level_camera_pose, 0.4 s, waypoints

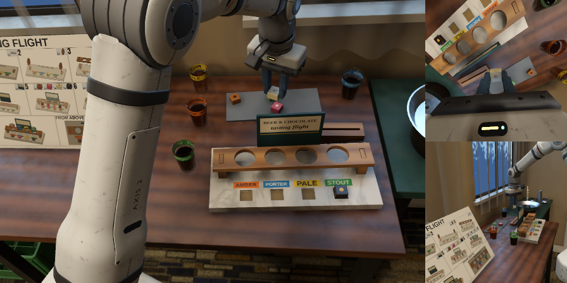R 77 604 631, 0 100 1, -87 0 50, 26. Base. Camera 789, -8 77 63, 99 10 0
R519651408500600501413500550026 B500500500

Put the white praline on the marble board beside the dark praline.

R526651384500600500404500529023
